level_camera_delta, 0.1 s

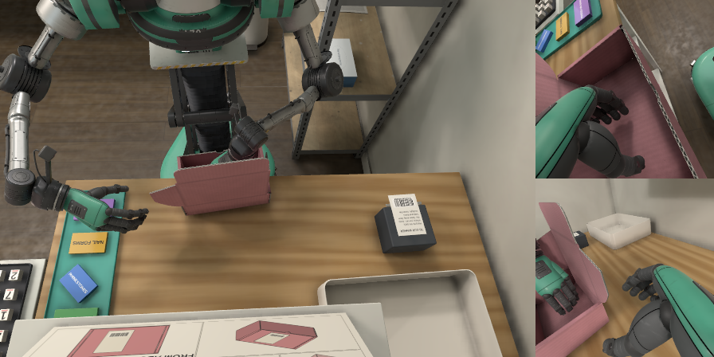R -282 771 300, 61 66 43, 66 -12 -74, 73, tips 15 3 125, 21 91 125, 4 91 125, -13 91 121, -27 91 109. L -57 878 422, 24 97 5, 92 -24 31, 62, tips 15 -8 125, 21 -85 125, 4 -86 125, -12 -86 121, -28 -88 110. Base. Camera 1696, 5 90 43, 100 -5 0

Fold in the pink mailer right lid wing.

R513497467514519488499t500500500i500500500m500500500r500500500l500502500 L494504501505506498501t500500500i500500500m500500500r500500500l500500500 B500500500
